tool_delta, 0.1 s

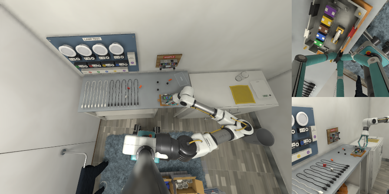R 208 976 290, -32 95 1, 2 2 -100, 5, tips 0 -14 199, 4 4 198, -6 3 198. Base. Camera 1042, 0 94 34, 100 0 0

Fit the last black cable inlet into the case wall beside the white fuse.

R503500502502500495495t500512496i496490497m502493498 B500500500
